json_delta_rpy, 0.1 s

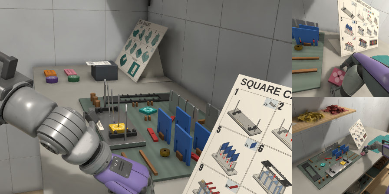R 563 -372 815, 25 32 -91, 78 -62 0, 35, tips 16 10 122, 15 85 123, 6 36 87, -9 31 79, -18 32 70. Base. Camera 311 -895 1229, 43 84 -32, 90 -44 4

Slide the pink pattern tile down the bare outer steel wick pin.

{"arm": {"grip": 0.34, "thumb": {"thumb_x": -0.1, "thumb_y": 1.3, "thumb_z": -0.2}, "index": {"index_x": 0.0, "index_y": -2.4, "index_z": -0.1}}}
